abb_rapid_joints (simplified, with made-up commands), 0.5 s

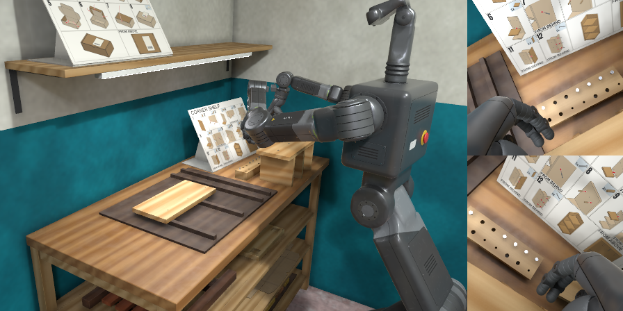R joints 74 33 -58 60 68 -92 12, 573 -275 197, -47 -1 -88, 87 16 -46, 38, tips 15 21 124, 23 74 125, 6 74 125, -10 40 66, -22 39 60. L joints 71 -3 -57 59 51 -94 67, 538 -85 197, -41 -29 -87, -87 -16 47, 38, tips 15 -20 124, 24 -73 126, 6 -73 126, -10 -40 66, -22 -39 60. Torso joints 351. Base. Camera -409 1209 689, 60 -72 -34, -76 -65 3
T_ROB_R: MoveAbsJ [74.4,33.3,-58.4,59.9,68.2,-92.0,12.2], v10, fine, tool0;
T_ROB_R: g_MoveTo 37.8;
T_ROB_R: Set_thumb [14.9,20.7,124.1];
T_ROB_R: Set_index [23.3,73.5,125.2];
T_ROB_R: Set_middle [6.2,73.6,125.5];
T_ROB_R: Set_ring [-9.8,40.1,66.4];
T_ROB_R: Set_little [-21.5,39.3,59.7];
T_ROB_L: MoveAbsJ [71.4,-3.2,-56.7,59.1,50.6,-93.7,67.2], v10, fine, tool0;
T_ROB_L: g_MoveTo 38.2;
T_ROB_L: Set_thumb [14.6,-20.1,124.1];
T_ROB_L: Set_index [23.8,-73.3,125.7];
T_ROB_L: Set_middle [6.2,-73.4,125.5];
T_ROB_L: Set_ring [-9.9,-39.9,65.9];
T_ROB_L: Set_little [-21.6,-38.9,59.7];
Set_torso [351.0];
Set_base [0.0,0.0,0.0];

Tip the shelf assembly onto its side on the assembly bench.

T_ROB_R: MoveAbsJ [75.7,27.1,-61.0,47.0,67.9,-94.2,7.3], v150, fine, tool0;
T_ROB_R: g_MoveTo 38.1;
T_ROB_R: Set_thumb [15.0,20.5,124.2];
T_ROB_R: Set_index [23.3,73.7,125.2];
T_ROB_R: Set_middle [6.2,73.4,124.8];
T_ROB_R: Set_ring [-9.8,39.5,66.1];
T_ROB_R: Set_little [-21.2,39.8,59.5];
T_ROB_L: MoveAbsJ [73.2,-5.0,-60.5,48.5,59.2,-90.2,63.4], v100, fine, tool0;
T_ROB_L: Set_thumb [14.7,-19.9,124.2];
T_ROB_L: Set_middle [6.1,-72.9,125.5];
T_ROB_L: Set_ring [-9.9,-39.9,65.8];
T_ROB_L: Set_little [-21.4,-38.8,59.7];
Set_torso [349.1];
Set_base [0.1,0.1,0.0];
